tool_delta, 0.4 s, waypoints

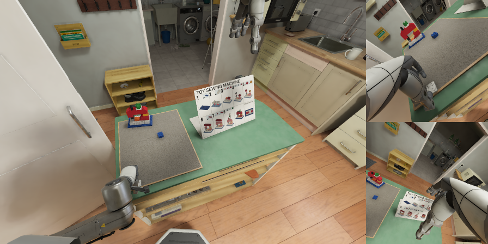R 168 146 444, 0 100 0, -11 0 99, 104, tips 9 -10 133, 25 112 135, 6 113 135, -11 113 131. L -217 695 251, 0 100 0, 21 0 -98, 26, tips 15 -21 122, 17 -80 124, 7 -47 80, -11 -43 71. Base. Camera 736, 0 74 67, 100 0 0

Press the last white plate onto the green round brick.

R500500500m500500500 L500500525500500501501t500501499m500500500r500500500 B500500500
